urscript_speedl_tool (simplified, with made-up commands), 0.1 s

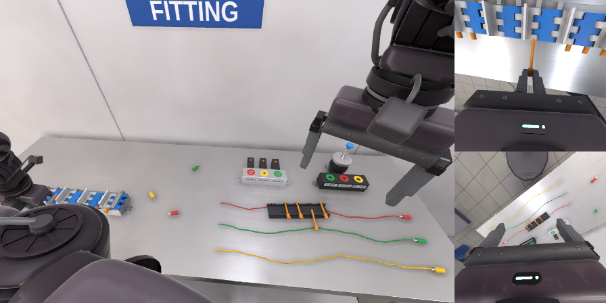R 178 226 185, 0 100 0, -82 0 57, 110. L -582 557 315, -14 99 1, 99 14 -7, 10. Base. Camera 670, 0 69 73, 100 0 0

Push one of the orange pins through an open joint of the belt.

right: speedl(in_tool([0.000, 0.000, 0.000, 0.00, 0.00, 0.00]), a=5)
right: rq_move(0)
left: speedl(in_tool([-0.038, -0.272, 0.060, 0.00, 0.00, 0.00]), a=5)
left: rq_move(255)
set_base([0.000, 0.000, 0.00])
